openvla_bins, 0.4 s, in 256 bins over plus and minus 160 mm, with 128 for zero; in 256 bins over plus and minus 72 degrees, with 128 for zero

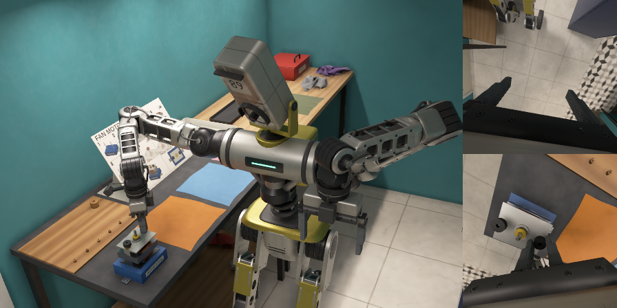R -273 224 1400, 6 88 47, -18 -46 87, 24. L 213 186 967, 7 88 47, 88 17 -44, 110. Base. Camera 970, -7 -88 -47

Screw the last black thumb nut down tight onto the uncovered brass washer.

128 129 128 133 197 165 38 128 128 128 128 128 128 255 128 128 128
